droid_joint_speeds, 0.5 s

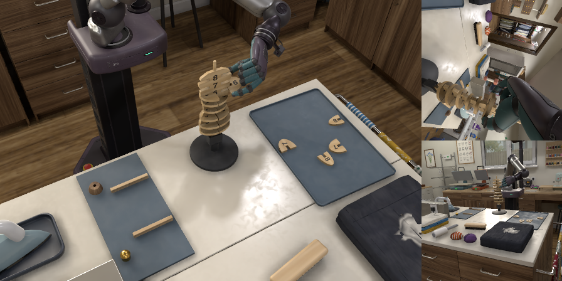R joints -38 41 0 73 112 -88 -139, 579 151 1144, -13 -89 -43, 99 -14 -1, 36, tips 13 11 124, 15 80 126, 6 45 62, -10 43 56, -22 42 50. Torso joints 713. Base. Camera 1324 -360 1950, -56 34 -75, 50 86 1

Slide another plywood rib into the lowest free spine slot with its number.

[-0.01, 0.00, -0.01, 0.00, 0.01, 0.00, 0.00, 0.50, 0.002, -0.036, 0.002, -0.002, 0.040, 0.002, 0.000, -0.002, 0.010, 0.000, -0.004, 0.008, -0.001, -0.003, 0.007, 0.000, 0.000, 0.000, 0.000]
